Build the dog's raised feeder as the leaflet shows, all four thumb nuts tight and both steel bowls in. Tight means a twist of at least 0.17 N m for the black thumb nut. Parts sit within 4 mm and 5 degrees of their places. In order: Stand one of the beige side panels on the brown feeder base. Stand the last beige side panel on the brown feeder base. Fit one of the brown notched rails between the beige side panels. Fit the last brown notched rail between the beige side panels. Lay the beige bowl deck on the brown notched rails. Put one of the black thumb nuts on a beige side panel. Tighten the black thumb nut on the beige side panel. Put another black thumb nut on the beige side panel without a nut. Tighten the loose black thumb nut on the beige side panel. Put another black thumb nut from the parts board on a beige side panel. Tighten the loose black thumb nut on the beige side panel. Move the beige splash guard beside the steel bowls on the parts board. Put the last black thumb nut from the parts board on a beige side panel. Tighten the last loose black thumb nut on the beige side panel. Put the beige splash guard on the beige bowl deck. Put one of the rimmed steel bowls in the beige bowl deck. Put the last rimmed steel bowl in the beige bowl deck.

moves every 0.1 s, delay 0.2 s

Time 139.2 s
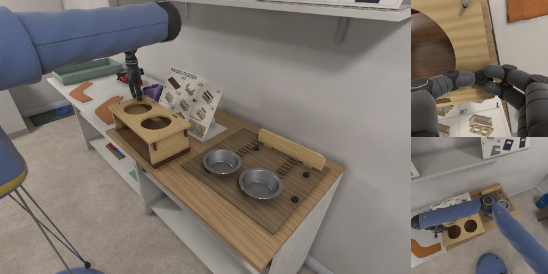C534 R410632540500600500465500594012t500482658i515516660m485517660e467527450

R497499500501549500500e498505502
R497498500500549500500e497502502
R497498500500540500500t500502499i500498499m500497499e497497501
R497499500500525500500t500499500i500501500m500501500
R498498500500512500500t500498500i500502500m500502500e497490503
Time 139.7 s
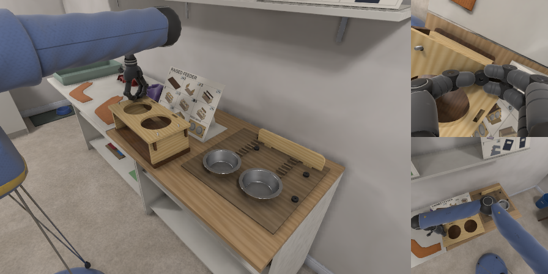C534 R409632540500600500551500586012t500482658i515516660m485517660e466530450

R498499499t500497500i500503500m500503500
Rt500496500i500504500m500504500
Rt500496500i500506500m500505500
Ri500506500m500505499
R499499500500492500500i500503500m500503500e498493502
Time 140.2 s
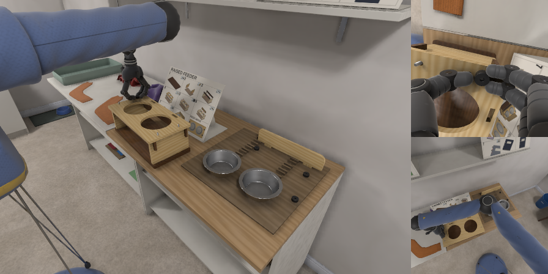C534 R409632540500600500564500577020t500478658i515520660m485521661e466527450

R500499499500473500500t500499501m500501500e496485502
R500498499500456499500m500499500
R500499499500449500500e497482501
R501498499500449500500
R501498500500449500500
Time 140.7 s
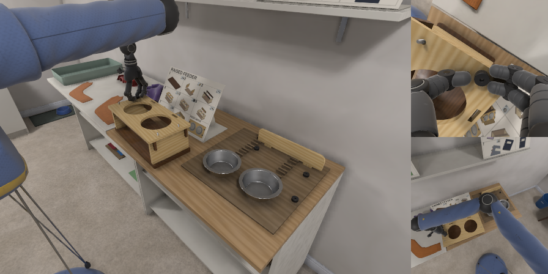C534 R409633540501600500524500597027t500475659i515524660m485524660e465522450

R500498500500449500500
R500499500500449500500e494483502
R501499501500449500500
R500498501500449500500e489480504
R499499501500449500500
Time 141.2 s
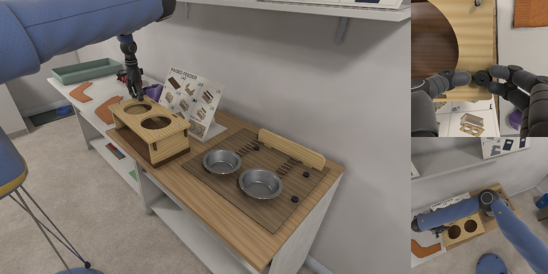C534 R410632540500600500436500577026t500475659i515524660m485524660e463512451

R499498501500448500500
R500499501500447500500e487481504
R499499501500447500500
R498498501500447500500
R497498501500446500500
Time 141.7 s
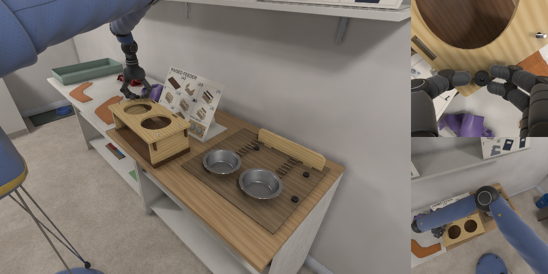C534 R411633541500600500400500492026t500475659i515524660m485524660e458500452

R498498501500445500500e479478505
R498498501500444500500
R497498501500444500500
R497499501500444500500
R497499500500443500500e475481504
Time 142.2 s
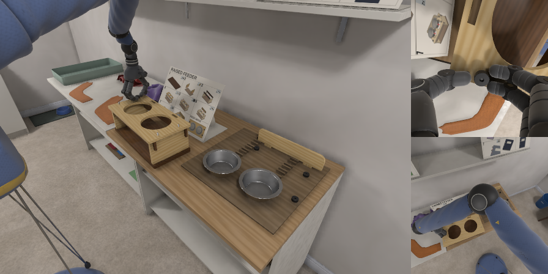C534 R410632541500600500453500412026t500475659i515524660m485524660e449488454

R497499499500444500500
R497498499500444500500
R497498499500445500500e473483503
R498498498500447500500
R498498498500449501500
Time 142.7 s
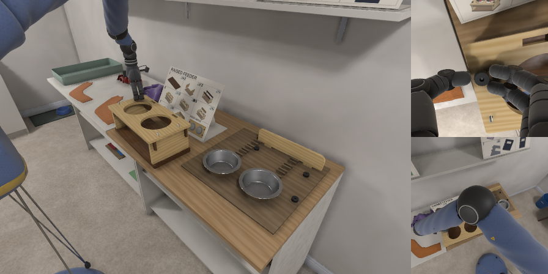C534 R409633541501600499552499415026t500475659i515524660m485524660e436477455

R498499498500451501500e492497501
R499499498500452500500e501503501
R499499498500451500500e503504501
R499499497500451500500e502503501
R499499497500456500500t500505500i500495500m500495500e503504501
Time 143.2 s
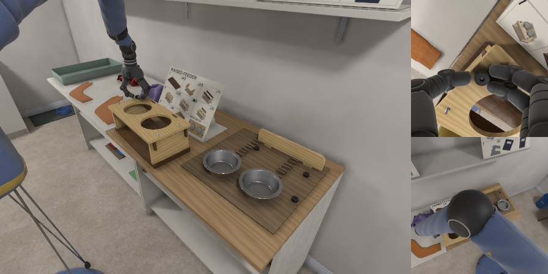C534 R409632541501600500600499491026t500475659i515524660m485524660e427471456

R499498498500469500500e507506500
R499499499500483500500i500495500m500495500e509509501
R500499500500493500500t500503500i500495500m500495500
Rt500503500i500500499m500495500
Rt500498500i500501500m500495500
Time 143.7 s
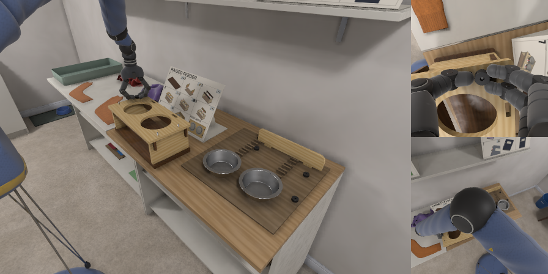C534 R409632540500600500588500547017t500480659i515520660m485519660e429471455

R498499499t500502497i500496498m500497498
R498499499500507500500t500507495i500492497m500494496e510511501
R497499500500527500500t500509495i500491496m500493495e533527499
R499499501500546500500t500509495i500491496m500492495
R500499501500555500500t500510495i500490496m500490495
R499498501500556500500t500511494i500490496m500490495
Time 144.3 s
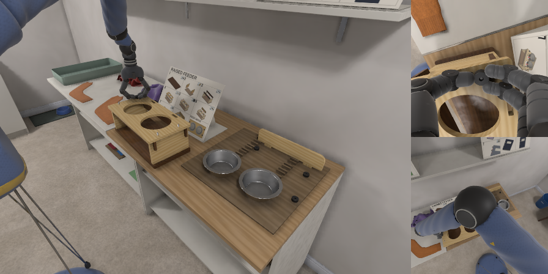C534 R409632540500600500595500533012t500482657i515517659m485516660e436476455

R499498502500555499500t500512493i500490495m500489495
R499498502500555499500
R499498501500555500500t500514493i500488495m500488495
R500498501500556500500m500488494
R501498501500556500500
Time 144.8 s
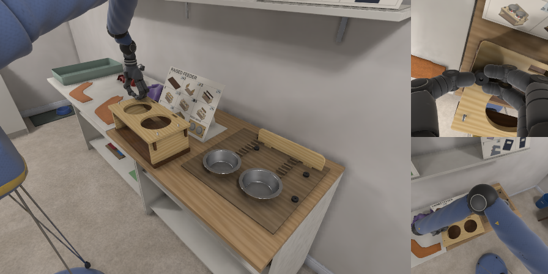C534 R409633541500600500578500438011t500482657i515516659m485515659e449489454

R501499500500555499500e511525500
R501499500500554499500
R500499500500553500500
R501498500500553500500
R501499499500552500500e507521499
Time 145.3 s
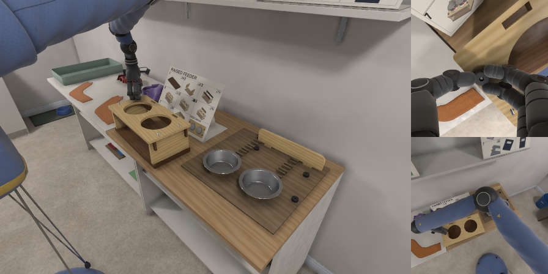C534 R410633541500600500489500401010t500483658i515516660m485515660e457502453

R500499499500552500500
R500498498500552499500i500487493
R500498498500552499500
R499499498500551500500
R499499498500543500500e501506500
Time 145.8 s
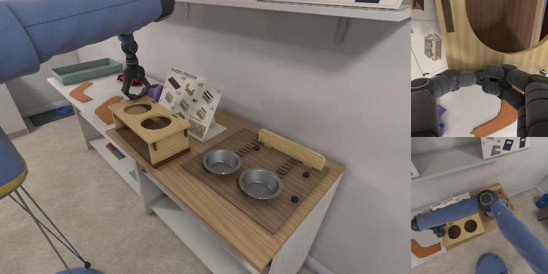C534 R411632541500600500412500452010t500483658i515516660m485515660e463513451

R499498498500532500500e497489501
R499498499500518499500e495488502
R499498500500507500500
R499498500500502500500
hold
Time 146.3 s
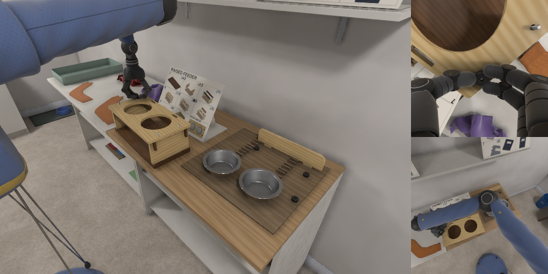C534 R411633540500600500401500517010t500483658i515515659m485515660e464514451

hold
R499498500500511500500e495492502
R499498499500526500500e493488503
R498498499500535500500e494488502
R498498499500536500500
